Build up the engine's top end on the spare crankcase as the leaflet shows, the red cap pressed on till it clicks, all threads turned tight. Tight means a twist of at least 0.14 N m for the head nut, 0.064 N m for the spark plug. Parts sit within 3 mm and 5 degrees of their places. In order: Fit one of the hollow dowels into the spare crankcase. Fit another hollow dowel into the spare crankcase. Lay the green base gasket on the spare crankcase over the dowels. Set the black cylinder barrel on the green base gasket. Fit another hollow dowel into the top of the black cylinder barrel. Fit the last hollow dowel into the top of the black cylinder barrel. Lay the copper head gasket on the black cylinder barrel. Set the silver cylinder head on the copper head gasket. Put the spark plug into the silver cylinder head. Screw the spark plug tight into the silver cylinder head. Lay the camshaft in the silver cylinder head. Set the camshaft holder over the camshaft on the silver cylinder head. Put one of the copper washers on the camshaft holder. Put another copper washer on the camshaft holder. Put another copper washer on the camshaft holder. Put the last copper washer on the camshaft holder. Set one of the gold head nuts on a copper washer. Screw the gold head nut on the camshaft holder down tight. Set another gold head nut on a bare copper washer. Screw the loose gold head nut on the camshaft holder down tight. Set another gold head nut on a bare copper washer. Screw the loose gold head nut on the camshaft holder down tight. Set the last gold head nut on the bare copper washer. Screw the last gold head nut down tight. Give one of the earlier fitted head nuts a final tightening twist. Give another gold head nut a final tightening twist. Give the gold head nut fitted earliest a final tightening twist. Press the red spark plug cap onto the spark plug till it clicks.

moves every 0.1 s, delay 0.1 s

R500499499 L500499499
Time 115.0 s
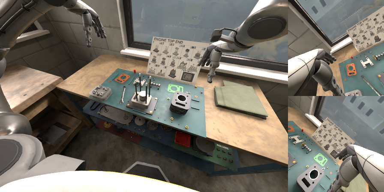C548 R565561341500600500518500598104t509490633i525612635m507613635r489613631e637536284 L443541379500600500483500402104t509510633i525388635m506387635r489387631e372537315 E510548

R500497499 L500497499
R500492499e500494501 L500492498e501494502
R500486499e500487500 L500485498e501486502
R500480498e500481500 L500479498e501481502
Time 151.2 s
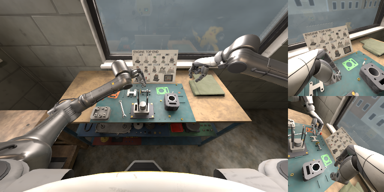C550 R573593363500600500443500582012t515531634i516571635m507547580r489544571e646552277 L500617377546588491485497401001t516463634i517439636m507452572r489455564e402604311 E500550

B501526499
B501541499
B501550499
B501554499
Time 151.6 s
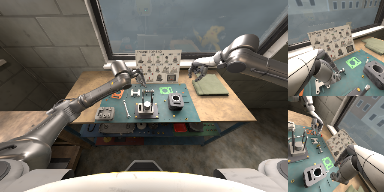C550 R571593363500600500443500582012t515531634i516571635m507547580r489544571e645552277 L499617377546588491485497401001t516463634i517439636m507452573r489455564e400604310 E500550

B501550499
B501541499
B500526500
hold
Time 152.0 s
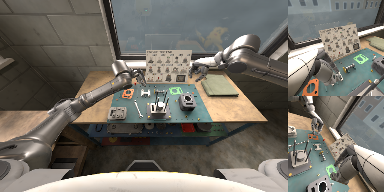C550 R574592363501600500443500582012t515531634i516571635m507547580r489544571e649552277 L501617377547588491485497401001t516463634i517439636m507452573r489455564e405604311 E500550

hold
hold
hold
hold
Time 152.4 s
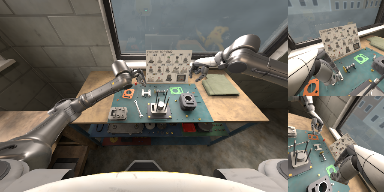C550 R573593363500600500443500582012t515531634i516571635m507547580r489544571e645552277 L500617377546588491485497401001t516463634i517439636m507452573r489455564e401604311 E500550

hold
hold
hold
hold
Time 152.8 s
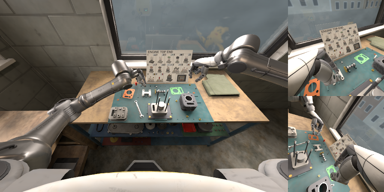C550 R573593363500600500443500582012t515531634i516571635m507547580r489544571e647552277 L500617377546588491485497401001t516463634i517439636m507452573r489455564e403604311 E500550

hold
L503496492500498500500
L508493483500495500500
L516489471500491500500
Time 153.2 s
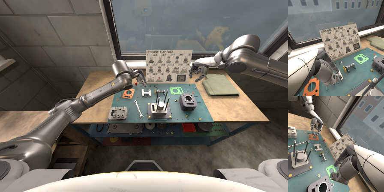C550 R573593363500600500443500582012t515531634i516571635m507547580r489544571e647552277 L502616374546588492488497401001t516463634i517439636m507452573r489455564e404606311 E500550

L523485460500488500500
L528481452500485500500t501493498
L530480449500484500500t501492497i501506498m500500499
L529481451500485500500t501491497i501507498m500500498r500499499e550506509
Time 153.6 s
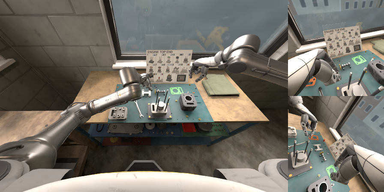C550 R573593363500600500443500582012t515531634i516571635m507547580r489544571e647552277 L513609356548588502509497400000t516462634i517439636m507452573r489455564e418612311 E500550

L526484456499486501500t500492497i501509497m500500497r500499498e549502509
L517495470499491501500t500492498m500500497
L509504483500495501500t500492498m500500497r500499498
L503506492t500492498r500499498
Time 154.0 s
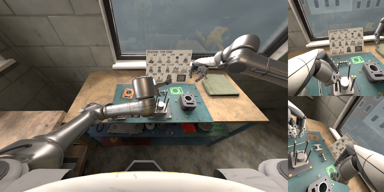C550 R573593363500600500443500582012t515531634i516571635m507547580r489544571e646552277 L520607343546588509524498403000t516462634i517439636m507452570r489454562e431614313 E500550

L500502497t500494498i501506498
Lt500496499i501504499m500500501r500501501
L499499499499500500500t500496499m500501503r500501503
Lt500495499m500501504r500501503
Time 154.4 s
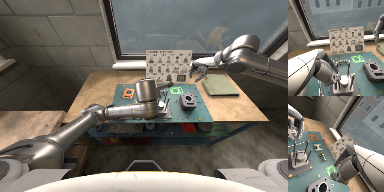C550 R573593363500600500443500582012t515531634i516571635m507547580r489544571e646552277 L521607343546588509524497403001t516462634i518439636m507452570r489454562e433614312 E500550

Lt500495499r500501502
L499499499
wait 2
L499500500
hold
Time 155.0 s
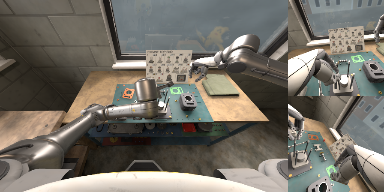C550 R573593363500600500443500582012t515531634i516571635m507547580r489544571e646552277 L521607343546588508524497403000t516462634i518439636m507453573r489455564e433614312 E500550

hold
hold
L499502499
L499505499
L499506499
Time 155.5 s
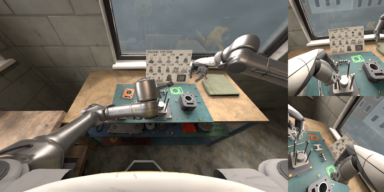C550 R573593363500600500443500582012t515531634i516571635m507547580r489544571e646552277 L521608343546588508524497403000t516462634i518439636m507453573r489455564e432615312 E500550

L499507499
L499512499
L499518498
L498525499
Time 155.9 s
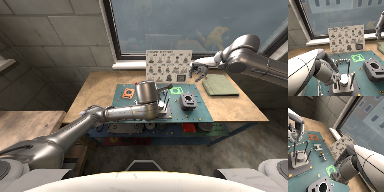C550 R573593363500600500443500582012t515531634i516571635m507547580r489544571e646552277 L521613343546588508524497403000t516462634i518439636m507453573r489455564e430617309 E500550

L499530499e487510488
L499532499e487510488
L499532499e488510487
L499532499e489510487
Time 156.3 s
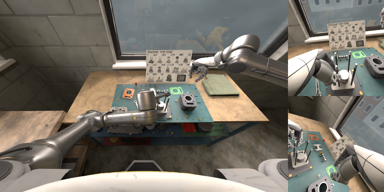C550 R573593363500600500443500582012t515531634i516571635m507547580r489544571e646552277 L521626343546588508524497403000t516462634i518439636m507453573r489455564e425622304 E500550

L499532499e490510487
L498532499e491509487
L498531498e492509487
L499527499e494507489
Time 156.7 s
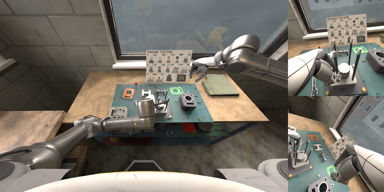C550 R573593363500600500443500582012t515531634i516571635m507547580r489544571e646552277 L521640343546589508524497403000t516463634i518439636m507453573r489455564e422626298 E500550

L499522499e496506492
L499515499e497504495
L499510498e498502496
Le499501498
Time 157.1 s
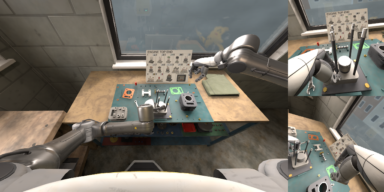C550 R573593363500600500443500582012t515531634i516571635m507547580r489544571e646552277 L521649343546588508524497403000t516462634i518439636m507453573r489455564e421627295 E500550

L499500499
hold
hold
Lt500496499i500504499r500500501
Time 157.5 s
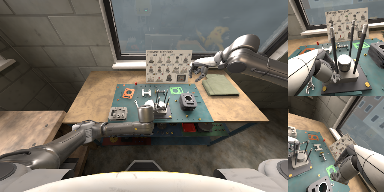C550 R573593363500600500443500582012t515531634i516571635m507547580r489544571e646552277 L521649343546588508524497403000t516462634i518439636m507453573r489455564e421628295 E500550

Lt500499500i500501500
Lt500501500i500499500r500500499
Lr500500499
Lt500501500i500499500
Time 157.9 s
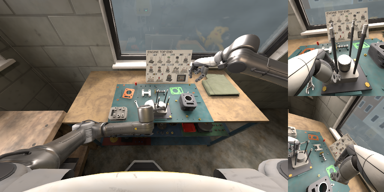C550 R573593363500600500443500582012t515531634i516571635m507547580r489544571e646552277 L521649343546588508524497403002t516464635i518438636m507453573r489455564e421628295 E500550

Lt500501500i500498500
Lt500503500i500496500
Lt499506499i499490499m500500502r500500502
Lt499505500i498489499r500501505
Lt500503500i498490499m500500502r500501506
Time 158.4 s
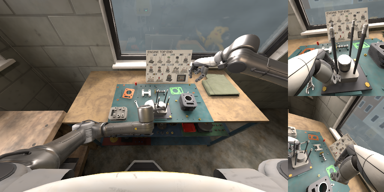C550 R573593363500600500443500582012t515531634i516571635m507547580r489544571e646552277 L521649343546588508524497403009t516468634i517433635m507453574r489456565e421628295 E500550

L498499499m500500502
L494497498t500499500i499497500m500500502r500500503
L488493497i499499500m500500502
L480490496i500503501m500500502
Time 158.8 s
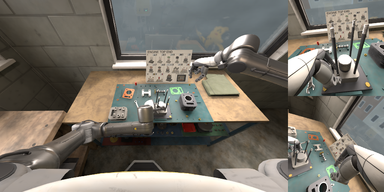C550 R573593363500600500443500582012t515531634i516571635m507547580r489544571e646552277 L520649343546588508524497403014t515469634i516425635m507453576r489456571e418627295 E500550

L473488494i500504501m499500502e475495497
L469488493i501505500m499500502e471493496
L469488493m500500502e472493494
L476491495500500500500m500500502e478495495
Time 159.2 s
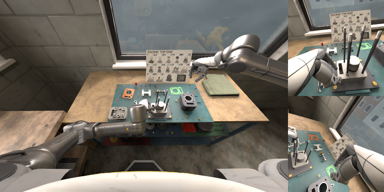C550 R573593363500600500443500582012t515531634i516571635m507547580r489544571e646552277 L508644341546588509524497403012t515469634i516429635m506453578r489456571e407625292 E500550

L484494496
L492497498
hold
hold
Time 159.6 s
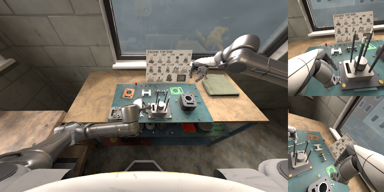C550 R573593363500600500443500582012t515531634i516571635m507547580r489544571e647552277 L503642340546588509524497403011t515469634i517430635m507453580r489456571e404624291 E500550

hold
L492495501500502501500
L484489503500505503500
L473482507500509505500
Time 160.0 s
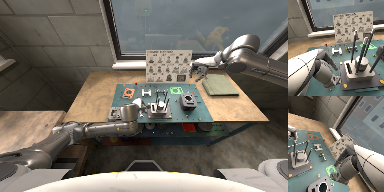C550 R573593363500600500443500582012t515531634i516571635m507547580r489544571e646552277 L500640341545589507521497402011t515469634i517430635m507453580r489456571e400622292 E500550

L464476511499512506500e461463513
L456471513499514507500e453452513
L452468514500515508500e450445509
L451467515500516509500e452441504
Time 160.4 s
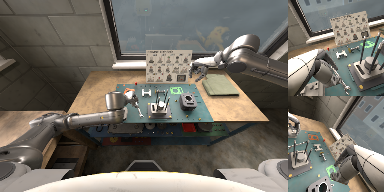C550 R573593363500600500443500582012t515531634i516571635m507547580r489544571e647552277 L483629346535594499502498400011t515469634i517430635m507453580r489456571e382604296 E500550

L451466515501516509500e455438498
L451466514501516509500
L451466514502516509500
L451466514503516508500
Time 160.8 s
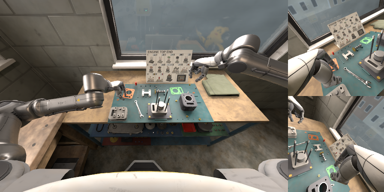C550 R573593363500600500443500582012t515531634i516571635m507547580r489544571e647552277 L462615352521598494479499402011t515469634i517430635m507453580r489456571e364578293 E500550

L451467514503516508500
L451467514503516508500
L452467514504516508500
L455470512504515507500
